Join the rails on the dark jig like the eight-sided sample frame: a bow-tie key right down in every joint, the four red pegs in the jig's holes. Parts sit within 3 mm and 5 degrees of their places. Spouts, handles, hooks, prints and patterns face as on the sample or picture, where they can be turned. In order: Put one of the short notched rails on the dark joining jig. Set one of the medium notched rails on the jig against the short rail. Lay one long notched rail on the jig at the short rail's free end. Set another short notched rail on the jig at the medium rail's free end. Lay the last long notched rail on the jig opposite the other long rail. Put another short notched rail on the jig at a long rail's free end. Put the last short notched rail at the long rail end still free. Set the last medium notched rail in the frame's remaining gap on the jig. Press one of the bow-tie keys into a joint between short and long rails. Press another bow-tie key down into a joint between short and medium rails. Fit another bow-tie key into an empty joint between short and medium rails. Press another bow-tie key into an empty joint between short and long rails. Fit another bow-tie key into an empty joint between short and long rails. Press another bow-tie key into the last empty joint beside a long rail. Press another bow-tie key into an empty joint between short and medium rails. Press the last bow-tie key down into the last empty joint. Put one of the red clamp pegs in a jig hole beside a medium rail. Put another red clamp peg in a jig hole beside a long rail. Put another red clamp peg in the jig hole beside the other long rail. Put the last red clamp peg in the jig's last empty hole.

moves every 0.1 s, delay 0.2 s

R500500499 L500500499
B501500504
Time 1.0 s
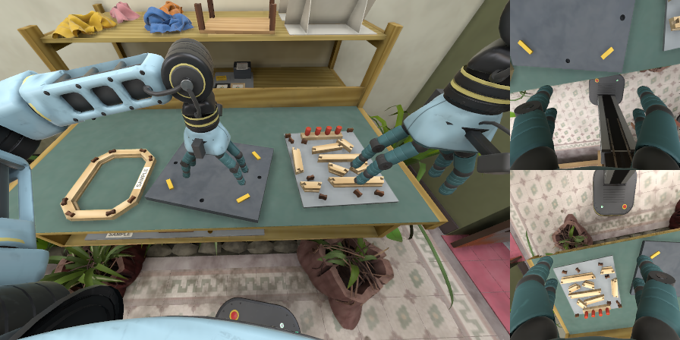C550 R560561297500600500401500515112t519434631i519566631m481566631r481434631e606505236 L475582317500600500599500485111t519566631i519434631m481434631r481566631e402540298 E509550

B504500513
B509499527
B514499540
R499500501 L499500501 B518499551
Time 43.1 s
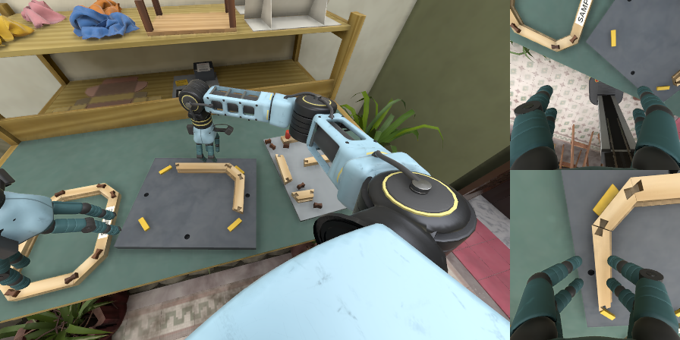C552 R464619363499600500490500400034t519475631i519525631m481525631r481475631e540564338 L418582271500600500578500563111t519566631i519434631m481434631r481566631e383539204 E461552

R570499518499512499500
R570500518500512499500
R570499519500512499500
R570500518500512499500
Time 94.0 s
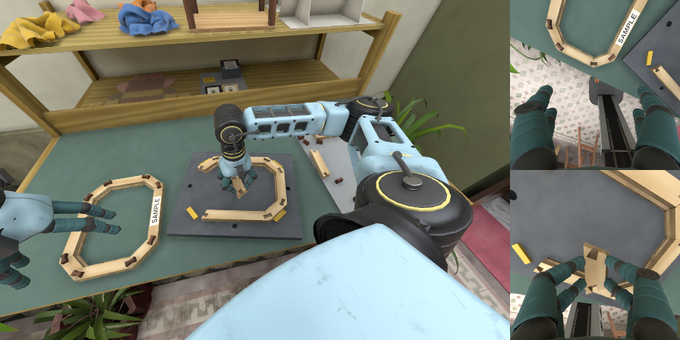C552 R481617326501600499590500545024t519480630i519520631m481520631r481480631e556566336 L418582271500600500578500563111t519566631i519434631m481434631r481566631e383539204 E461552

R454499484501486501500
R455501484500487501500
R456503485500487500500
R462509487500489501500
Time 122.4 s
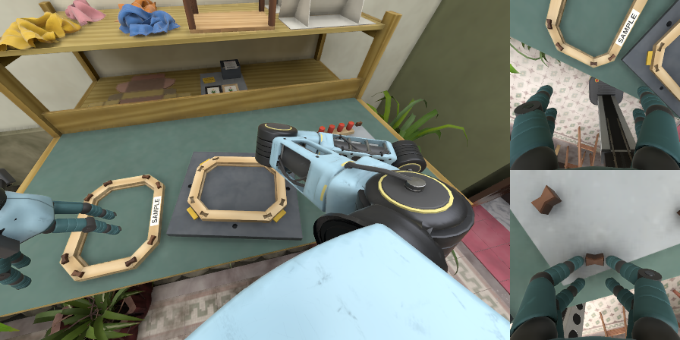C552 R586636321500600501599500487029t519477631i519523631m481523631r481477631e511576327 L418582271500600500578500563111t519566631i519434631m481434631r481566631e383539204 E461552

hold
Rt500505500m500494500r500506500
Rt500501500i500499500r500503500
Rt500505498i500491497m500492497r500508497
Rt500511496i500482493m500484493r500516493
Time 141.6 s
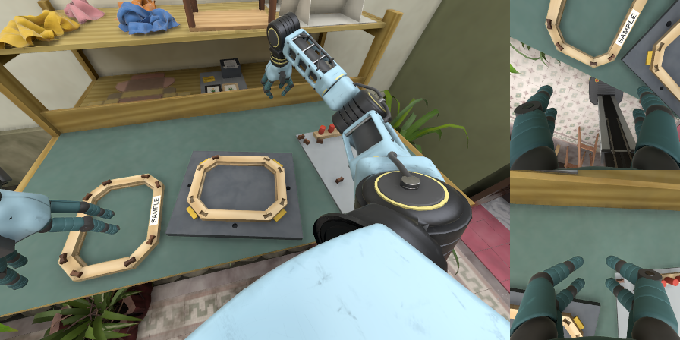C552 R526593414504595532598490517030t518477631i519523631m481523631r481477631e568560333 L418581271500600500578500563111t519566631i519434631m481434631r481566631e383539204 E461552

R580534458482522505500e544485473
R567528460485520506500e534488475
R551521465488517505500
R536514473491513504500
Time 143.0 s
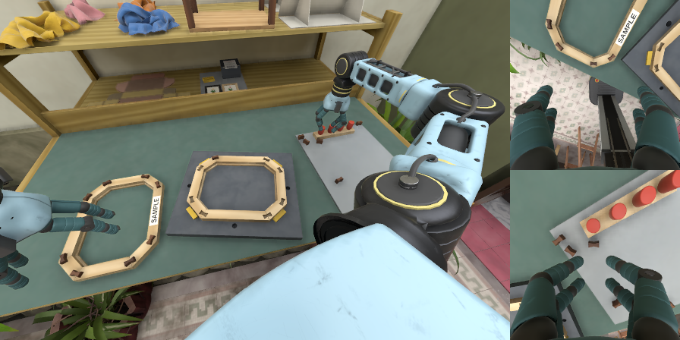C552 R569613393500600500598500478030t518477631i519523631m481523631r481477631e590553319 L418581271500600500578500563111t519566631i519434631m481434631r481566631e383539204 E461552

hold
R500499498
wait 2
R500519498
R500538498
R500543498
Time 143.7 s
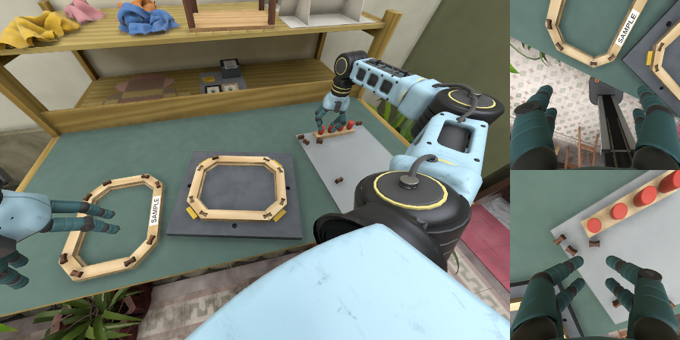C552 R568613393500600500598500478030t518477631i519523631m481523631r481477631e590553319 L418581271500600500578500563111t519566631i519434631m481434631r481566631e383539204 E461552

R500534498
R500519498
hold
hold
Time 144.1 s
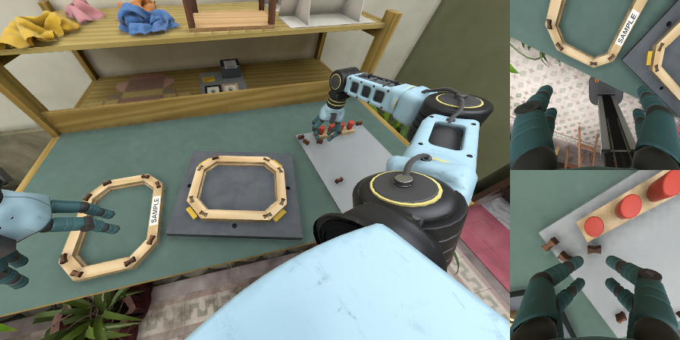C552 R568626392500600499598500478030t518477631i519523631m481523631r481477631e589555320 L418581271500600500578500563111t519566631i519434631m481434631r481566631e383539204 E461552

hold
hold
R500505499501500500500
R499511500
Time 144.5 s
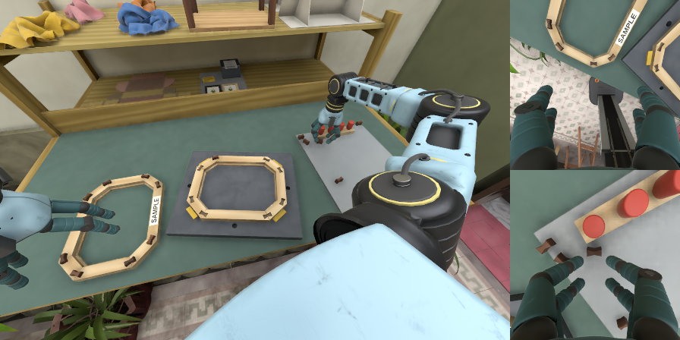C552 R568627392500600500598500478030t518477631i519523631m481523631r481477631e589555320 L418581271500600500578500563111t519566631i519434631m481434631r481566631e383539204 E461552

R499517499
R499518499
R500514499
R500509499
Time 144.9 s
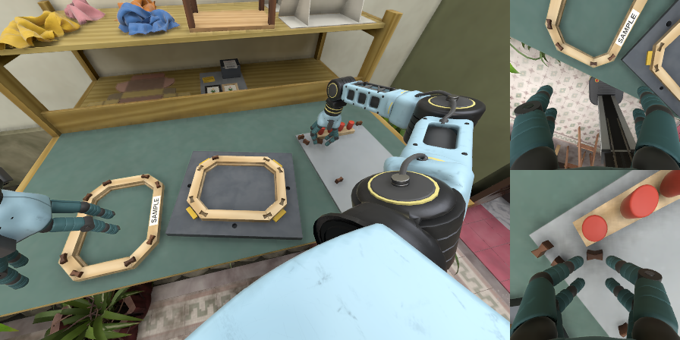C552 R568632393500600500598500478030t518477631i519523631m481523631r481477631e588556321 L418581271500600500578500563111t519566631i519434631m481434631r481566631e383539204 E461552

hold
hold
hold
Rt500504500i500496500m500495500r500506500
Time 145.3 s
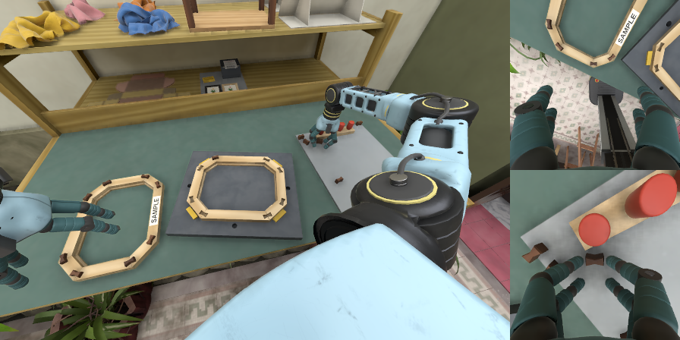C552 R568635393500600500598500478030t518477631i519523631m481523631r481477631e587557321 L418581271500600500578500563111t519566631i519434631m481434631r481566631e383539204 E461552

hold
Rt500504500i500496500r500506500
Rt500504500i500496500m500495500r500506500
Rt500499500i500501500
Rt500502499i500496499m500497499r500504498
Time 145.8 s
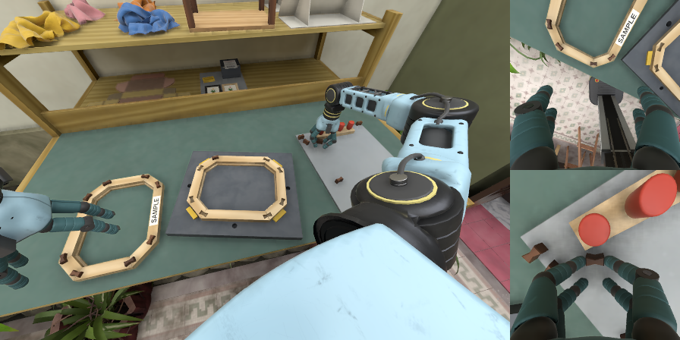C552 R568635393500600500598500478022t518481631i519520631m481518631r481483631e587557321 L418581271500600500578500563111t519566631i519434631m481434631r481566631e383539204 E461552

Rt500508497i500487495m500490496r500511495
Rt500514495i500479492m500483492r500518491
Rt500514495i500478491m500482492r500518492
Rt500515495i500477491
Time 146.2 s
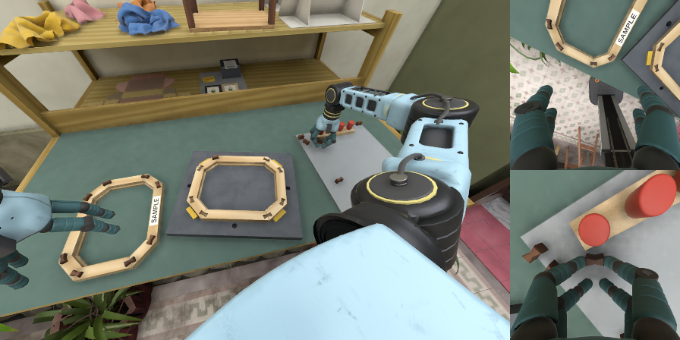C552 R568635393500600500598500478020t518482630i519518630m481508628r481494627e587557321 L418581271500600500578500563111t519566631i519434631m481434631r481566631e383539204 E461552

R499497499
R498491498
R495483497500499500500i500477490
R486467493500495500500
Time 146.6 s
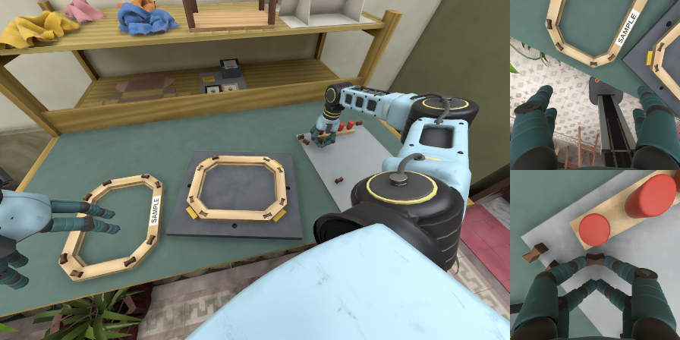C552 R568634393500600501598500479019t518483630i519518631m481507627r481496627e587557321 L418581271500600500578500563111t519566631i519434631m481434631r481566631e383539204 E461552

R475455489500491500500
R464455486500488500500
R457465484500486500500
R454479483500485500500
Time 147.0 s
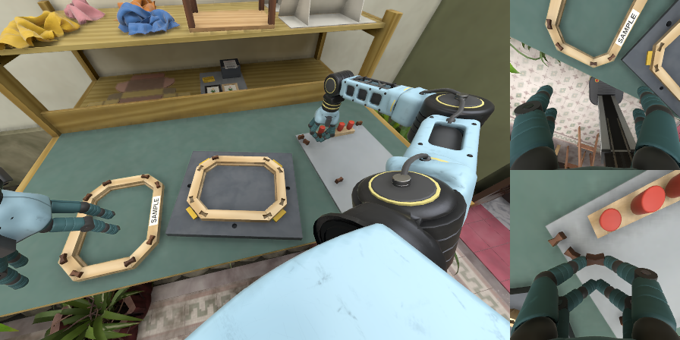C552 R561622390500600501599500487019t518483630i519518631m481507627r481496627e590554319 L418581271500600500578500563111t519566631i519434631m481434631r481566631e383539204 E461552

R452490483500484500500
R452497483499484500500
R452499482499484501500
R452499482500484501500
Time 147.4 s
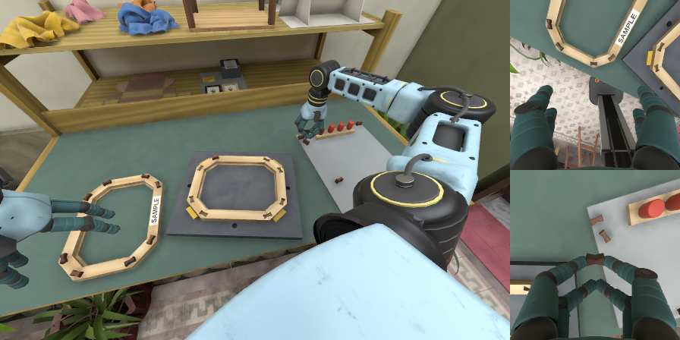C552 R545617385501600501600499505019t518483630i519518631m481507627r481496627e588554321 L418581271500600500578500563111t519566631i519434631m481434631r481566631e383539204 E461552

R453499482500483501500e485504513
R453499482500483500500e482505514
R453499483500484500500e480504515
R453499483500484500500
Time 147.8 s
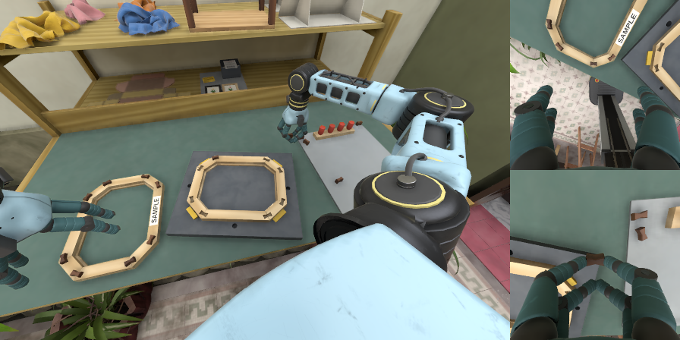C552 R528617379500600501597500525019t518483630i519518631m481507627r481496627e583556325 L418581271500600500578500563111t519566631i519434631m481434631r481566631e383539204 E461552

R452499483500484500500
R452499482500484500500
R453499482500484500500
R453499483500484501500
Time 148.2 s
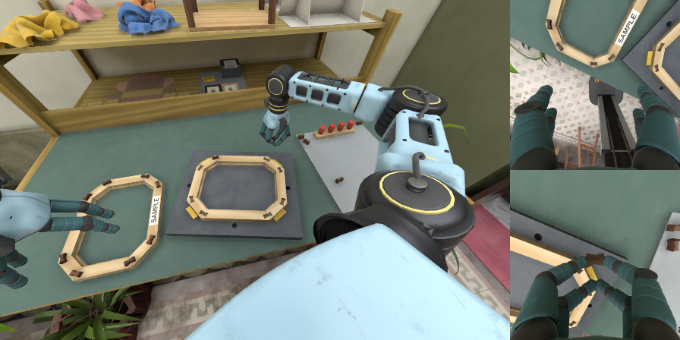C552 R512616373500600501590499543019t518483630i519518631m481507627r481496627e575558330 L418581271500600500578500563111t519566631i519434631m481434631r481566631e383538204 E461552

R453499483500484501500
R453499483500484501500
R453499482500484500500
R452499482500484500500
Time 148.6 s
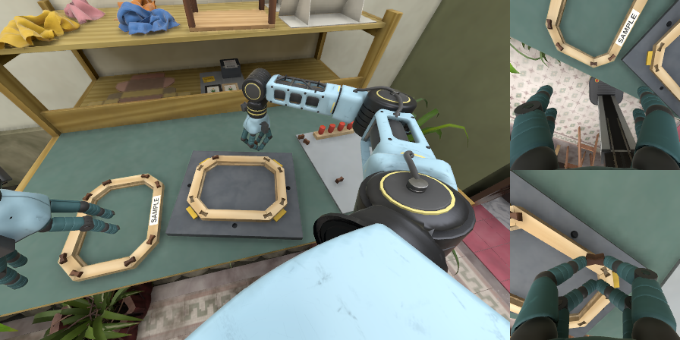C552 R496616368500600501580500560019t518483630i519518631m481507627r481496627e565560334 L418581271500600500578500563111t519566631i519434631m481434631r481566631e383538204 E461552

R453499482500484500500
R453499483500484501500e460502507
R453499483500484501500e459501505
R453499483500484501500e458500503
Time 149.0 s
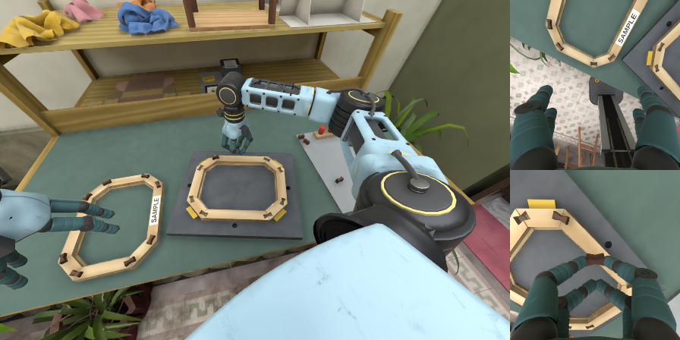C552 R479616362500600500567500574019t518483630i519518631m481507627r481496627e552562337 L418581271500600500578500563111t519566631i519434631m481434631r481566631e383538204 E461552

R453500483500484501500
R455503483501484500500
R458506484501485500500
R465514487501488501500
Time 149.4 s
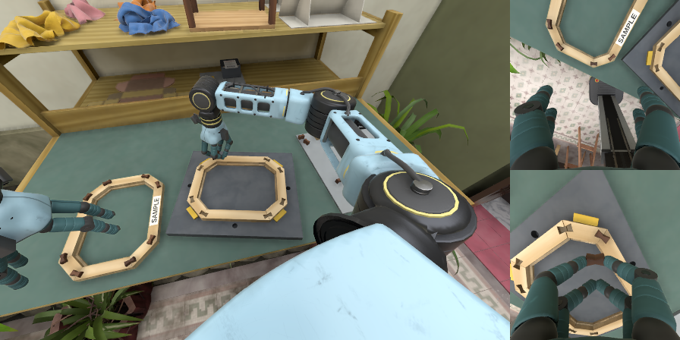C552 R463617356500600500552500586019t518483630i519518631m481507627r481496627e538563338 L418581271500600500578500563111t519566631i519434631m481434631r481566631e383539204 E461552

R474519490500491501500
R485519494
R493513496500497501500
hold
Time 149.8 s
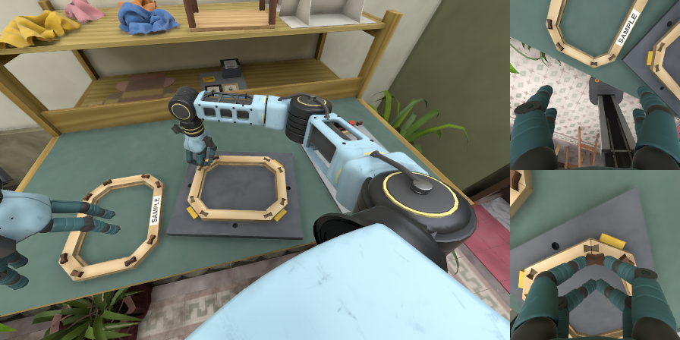C552 R453622353500600500541500591019t518483630i519518631m481507627r481496627e528565336 L418581271500600500578500563111t519566631i519434631m481434631r481566631e384539204 E461552

R500502499
hold
hold
hold
hold
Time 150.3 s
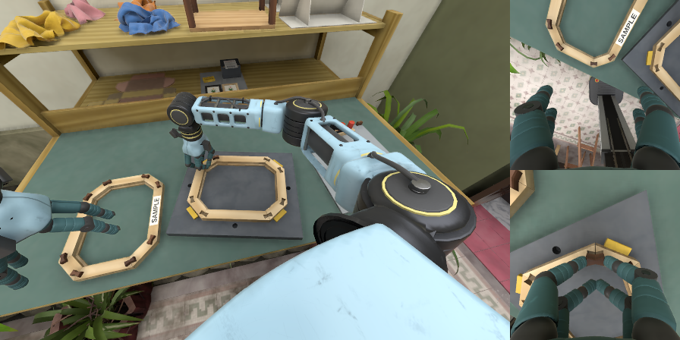C552 R452624353499600500540500592019t518483630i519518631m481507627r481496627e527566336 L418581271500600500578500563111t519566631i519434631m481434631r481566631e384539204 E461552

hold
R502500499
R502500500
hold
hold
R501499499
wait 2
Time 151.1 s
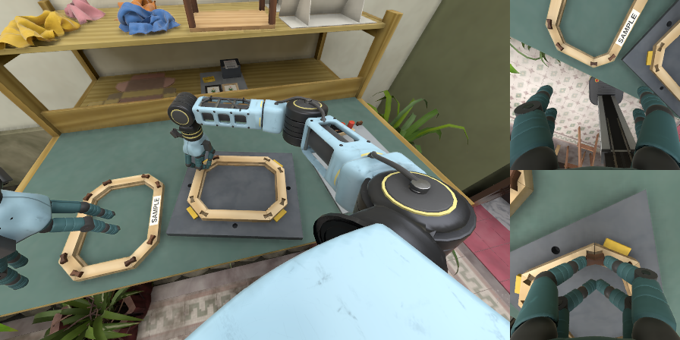C552 R452624353499600500540500592019t518483630i519518631m481507627r481496627e527566336 L418581271500600500578500563111t519566631i519434631m481434631r481566631e384539204 E461552

R501502499
R501504499500501500500
R501506499
R501505499
R501506499
R501506499
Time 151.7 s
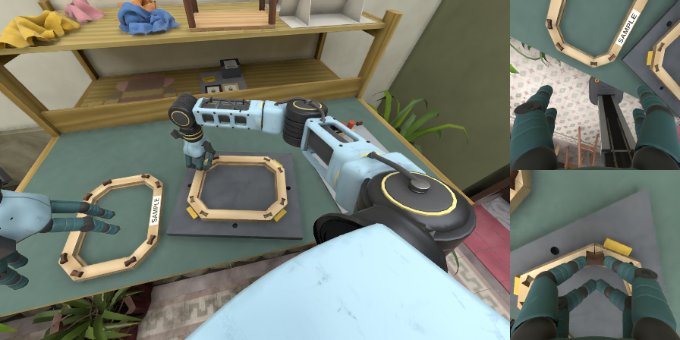C552 R452626353499600500541500591019t518483630i519518631m481507627r481496627e527567336 L418581271500600500578500563111t519566631i519434631m481434631r481566631e384539204 E461552

R501506499
R501506499
hold
R501503499499500500500
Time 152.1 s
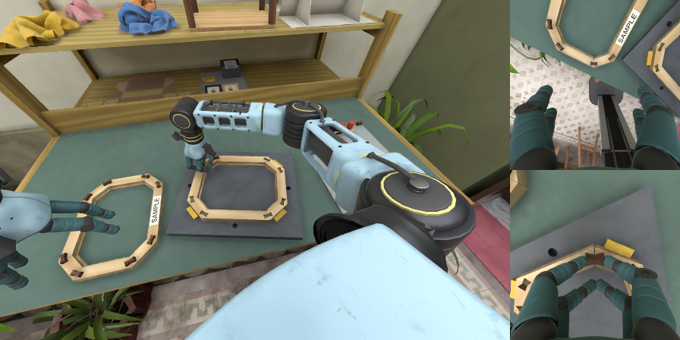C552 R452628353499600500541500591019t518483630i519518631m481507627r481496627e527568335 L418581271500600500578500563111t519566631i519434631m481434631r481566631e384539204 E461552

hold
hold
R501502499
hold
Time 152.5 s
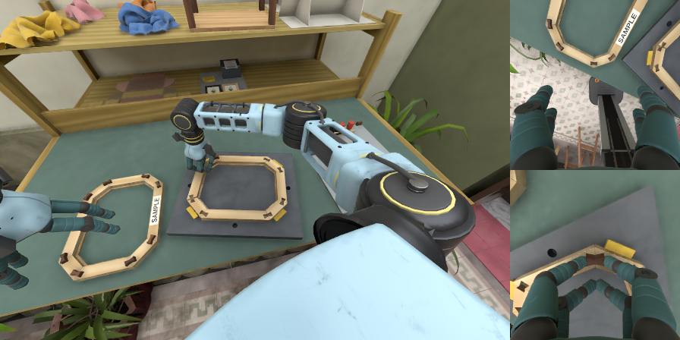C552 R452628353499600500541501591019t518483630i519518631m481507627r481496627e527568336 L418581271500600500578500563111t519566631i519434631m481434631r481566631e383539204 E461552

Rt500507498i500488496m500494498r500505498
R501500499t500501500i500501500m500501500r500501500
R501499499t500498500i500502500m500502500r500498500
R501498500t500496500i500504500m500504500r500496500
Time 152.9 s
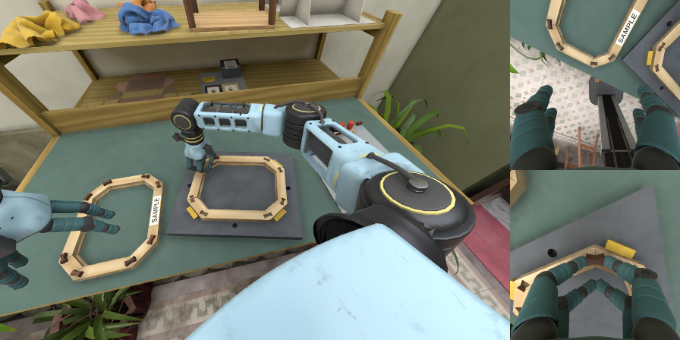C552 R452628353499600500541501591020t518482631i519518631m481508628r481495627e527568336 L418581271500600500578500563111t519566631i519434631m481434631r481566631e383539205 E461552

R501493500
R501486499
R501484498t500501500i500499500m500506501r500491502
R501489499t500501500i500499500m500508502r500489502
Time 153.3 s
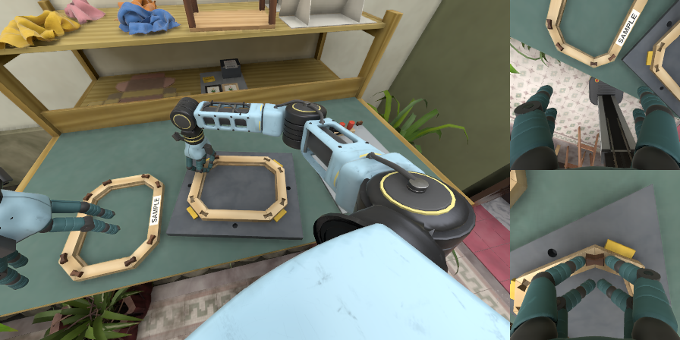C552 R452627353499600499541501591027t518479631i519522631m481511628r481492628e527568335 L418581271500600500578500563111t519566631i519434631m481434631r481566631e384539204 E461552

Rt500500501m500508502r500490502
R501498500t500499500m500506502r500493502
Rt500499500
Rr500497501
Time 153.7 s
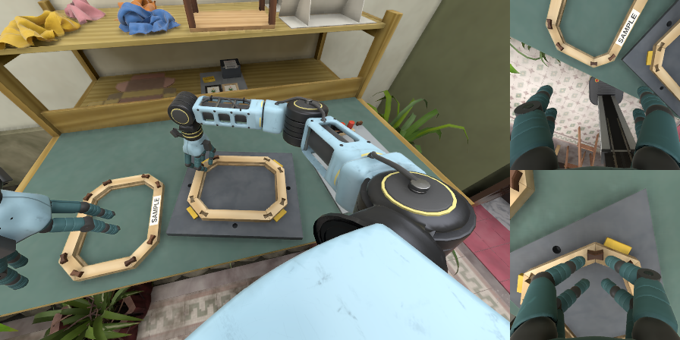C552 R452624353499600499541501591026t518479631i519522631m481519630r481482630e527567336 L418581271500600500578500563111t519566631i519434631m481434631r481566631e384539204 E461552

Rt500505500i500495500m500497501r500503501
R501498499t500505500
Rt500505500i500495500m500496500r500505500
Rt500505500i500495500m500495500r500505500
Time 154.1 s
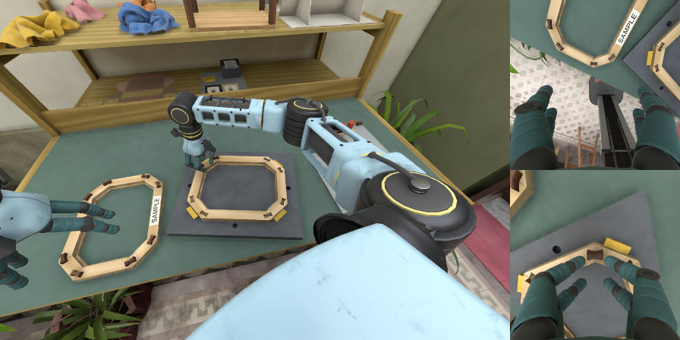C552 R452624353499600499541501591020t518482631i519519631m481519631r481481631e528567336 L418581271500600500578500563111t519566631i519434631m481434631r481566631e384539204 E461552

Rt500505500i500495500m500495500r500505500
Rt500505500i500495500m500495500r500505500
Rt500504500i500495500m500495500r500505500
R500500499501499500500t500503499i500496498m500495498r500505498
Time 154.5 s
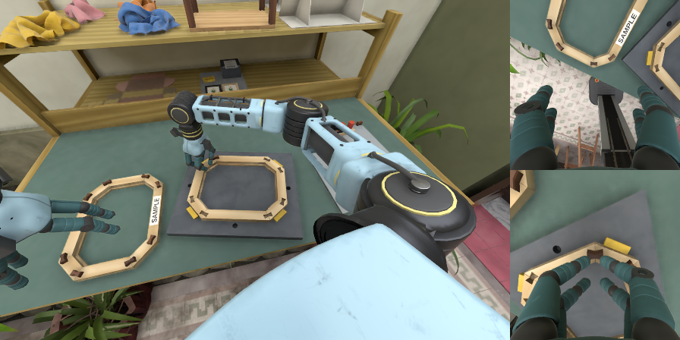C552 R452623353499600499541501591009t518488631i519513631m481514631r481487631e528566336 L418581271500600500578500563111t519566631i519434631m481434631r481566631e384539204 E461552

Rt500501500i500498500m500497500r500502500
Rt500503499i500495498m500495498r500505498
Rt500499501i500502501m500501501r500499501
Rt500503499i500496498m500495498r500505498
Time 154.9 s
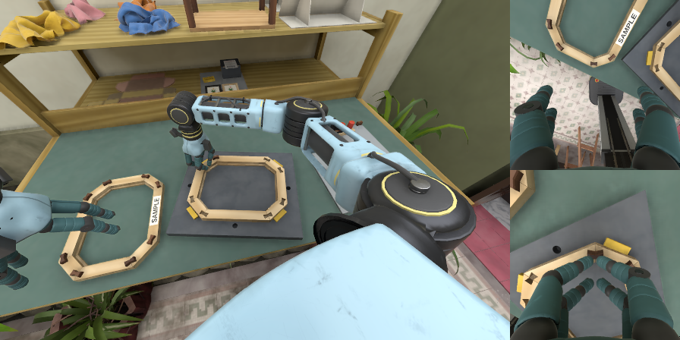C552 R452623352499600500540500592001t518491630i519508630m481508630r481492630e527566336 L418581271500600500578500563111t519566631i519434631m481434631r481566631e384539204 E461552

Rt500499501i500501501m500501501r500498501
R501502500i500501501
R501504500m500502501
R501506499
R501507499
R501507499e497499500
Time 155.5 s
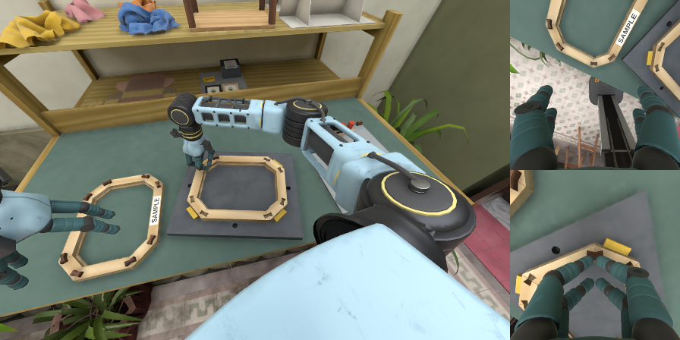C552 R452625353499600500540500592002t518491631i519509631m481509631r481491631e527567336 L418581271500600500578500563111t519566631i519434631m481434631r481566631e384539204 E461552

R501509500500500499500
R501510500
R501510500
R502510500i500502501
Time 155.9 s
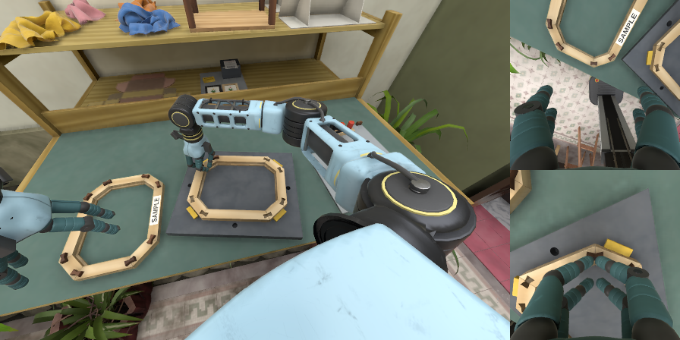C552 R452626353499600501540500592001t518491631i519508630m481509631r481490631e527567336 L418581271500600500578500563111t519566631i519434631m481434631r481566631e383539205 E461552

R502511500i500502502
R502512500t501497501i500503502
R502514500t501496501
R502515500t501496502
